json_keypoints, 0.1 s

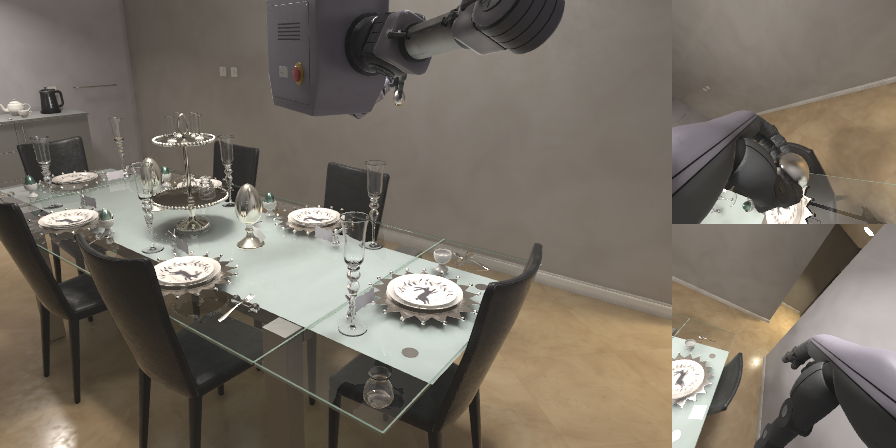R 217 -314 810, 0 0 -100, 100 0 0, 96, tips 15 -12 123, 26 105 124, 5 106 125, -16 106 122, -40 102 103. L 602 530 587, -1 0 -100, -51 -86 1, 39, tips 16 -18 124, 23 -72 125, 5 -72 125, -12 -43 56, -28 -40 51. Base. Camera -565 -1097 791, 45 82 -35, 88 -48 0
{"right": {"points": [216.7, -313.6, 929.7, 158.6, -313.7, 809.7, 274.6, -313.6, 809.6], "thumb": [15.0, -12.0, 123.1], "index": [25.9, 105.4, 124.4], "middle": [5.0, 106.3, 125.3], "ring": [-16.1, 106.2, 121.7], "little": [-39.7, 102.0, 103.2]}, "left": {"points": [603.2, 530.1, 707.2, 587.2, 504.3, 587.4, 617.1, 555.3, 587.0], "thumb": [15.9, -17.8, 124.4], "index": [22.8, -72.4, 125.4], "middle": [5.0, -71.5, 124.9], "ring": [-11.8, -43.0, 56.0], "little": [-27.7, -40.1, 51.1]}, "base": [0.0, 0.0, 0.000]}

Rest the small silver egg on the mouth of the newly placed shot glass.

{"right": {"points": [216.3, -313.2, 929.3, 158.2, -313.2, 809.3, 274.2, -313.2, 809.3]}, "left": {"points": [602.7, 530.8, 707.4, 590.4, 511.2, 587.6, 612.9, 549.7, 587.3], "thumb": [17.0, -29.9, 122.4], "index": [21.7, -66.2, 124.4], "middle": [5.0, -65.9, 123.3], "ring": [-11.7, -43.1, 56.0], "little": [-27.5, -40.2, 51.0]}, "base": [-27.2, 34.5, 0.075]}
